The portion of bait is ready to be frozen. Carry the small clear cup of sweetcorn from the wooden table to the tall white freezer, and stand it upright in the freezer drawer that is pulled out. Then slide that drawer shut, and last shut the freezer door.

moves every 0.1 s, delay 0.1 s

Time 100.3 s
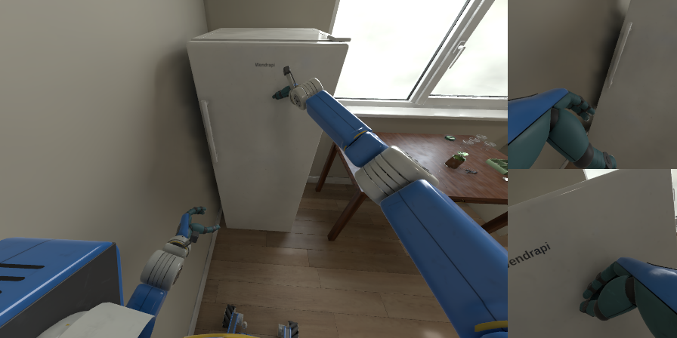C543 R522566427433545559566500575005t516537625i521557626m504557626e564560302 L457636326560558556568500427075t515498624i521408625m504408625e422622201 E512543

hold
R502498498
R502498497
R502498497
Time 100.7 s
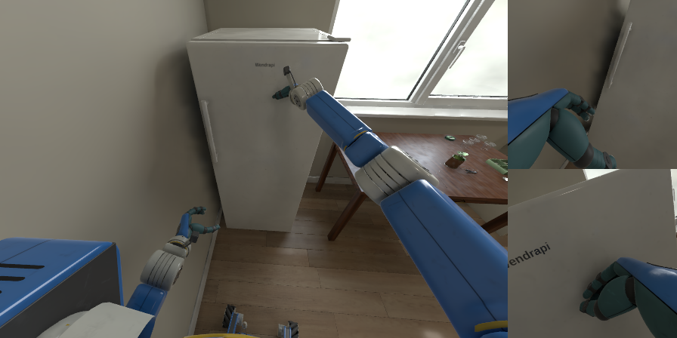C543 R522566427433545559567500575005t516537625i521557626m504557626e565560302 L457636326560558556568500427075t515498624i521408625m504408625e421622201 E512543

hold
hold
hold
R501501491500501500500t499490500i500510500m500509500
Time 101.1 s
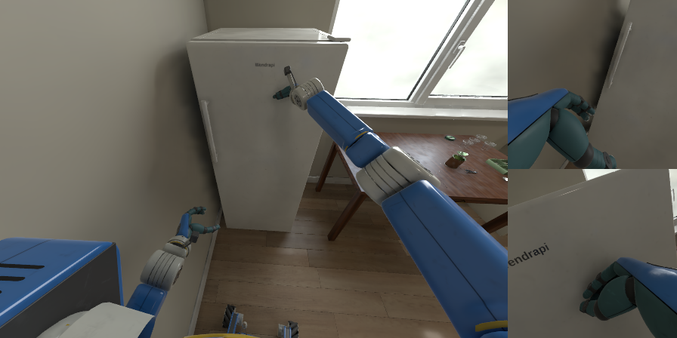C543 R522566427433545559567500575005t516537625i521557626m504557626e565560302 L457636326560558556568500427075t515498624i521408625m504408625e421622201 E512543

R503504482499502499500t499479500i500517500m500516500
R506509469498503498500t500468500i500532500m500529500e532519491
R508512460497504497500t500464499i500537499m500532500e537521486
R509515452496505497500t501471498i500531498m500527501e537525483
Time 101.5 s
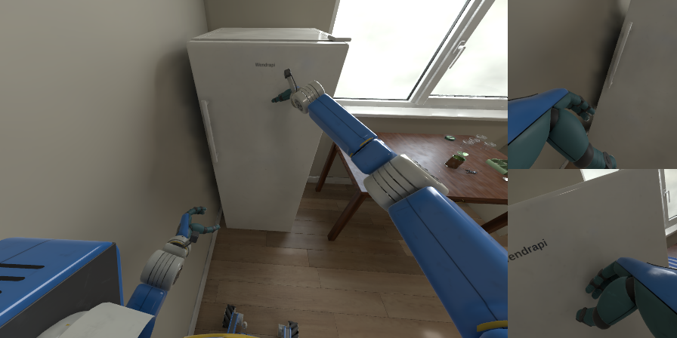C543 R523568419436547561569500573053t515512626i521581627m504580626e576567298 L458636326560558556568500427075t515498624i521408625m504408625e422622201 E512543

R508516450496505497500t500482497m500521499e533523482
R507515453496505497500t500491498e528519483
R505514458497504496500e523514485
R504510468497503497500
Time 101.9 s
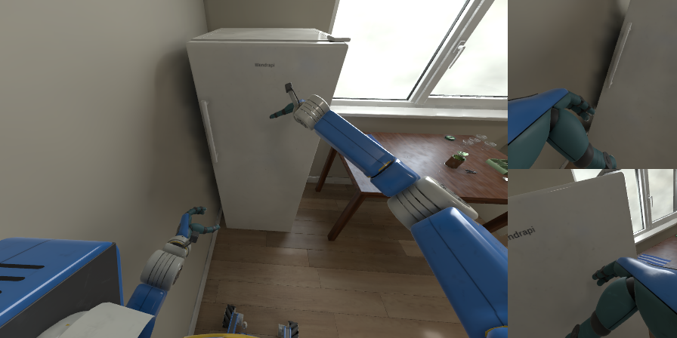C543 R526575402443553563574500567096t515488623i521605624m504605625e587575292 L457636326560558556568500427075t515498624i521408625m504408625e421622202 E512543

R503507478
R502503489
hold
R500498499
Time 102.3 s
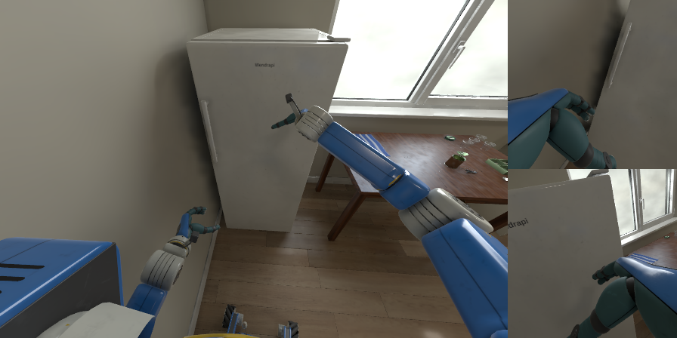C543 R527578394445555563575500566096t515487623i521605624m504606625e590577290 L457636326560558556568500427075t515498624i521408625m504408625e421622202 E512543

hold
hold
hold
hold
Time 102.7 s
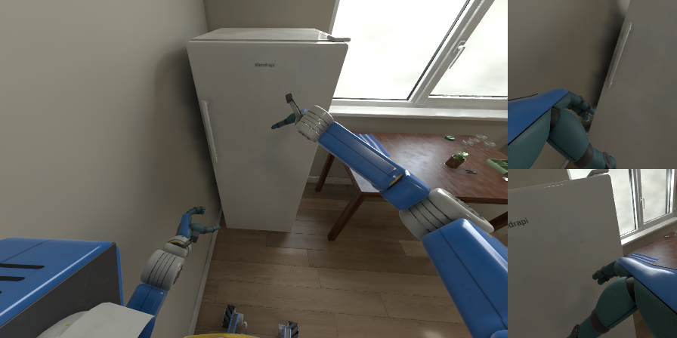C543 R527578394445555563575500566096t515487623i521605624m504606625e590577290 L457636326560558556568500427075t515498624i521408625m504408625e421622201 E512543

R499499499
hold
hold
hold
